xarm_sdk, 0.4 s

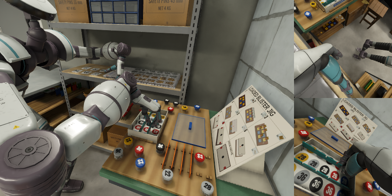R 696 -129 909, 8 -3 -100, 94 -32 9, 0, tips 22 48 152, 34 66 154, 10 66 154. L 383 348 984, -73 14 -67, -51 53 67, 119, tips 21 14 152, 30 -130 154, 6 -130 154. Base. Camera 645 -735 1352, 3 90 -44, 100 -2 4
right.set_servo_cartesian([696.1, -129.5, 908.8, 174.9, 0.2, 71.3])
right.set_gripper_position(0)
right.move_thumb(21.7, 48.2, 152.2)
right.move_index(33.6, 66.2, 154.0)
right.move_middle(9.6, 65.8, 153.8)
left.set_servo_cartesian([382.9, 347.7, 984.0, 134.6, -18.5, -118.3])
left.set_gripper_position(850)
left.move_thumb(21.4, 13.5, 151.9)
left.move_index(29.9, -129.6, 153.6)
left.move_middle(5.8, -130.1, 154.5)
base.move(0.0, 0.0, 0.0)

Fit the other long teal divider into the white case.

right.set_servo_cartesian([696.1, -129.3, 891.6, 175.0, 0.2, 71.3])
right.set_gripper_position(1)
right.move_thumb(23.5, 67.4, 144.3)
right.move_index(31.3, 56.3, 150.0)
right.move_middle(7.6, 56.9, 149.3)
left.set_servo_cartesian([382.6, 347.9, 984.1, 134.6, -18.5, -118.3])
base.move(0.0, -0.1, 0.0)
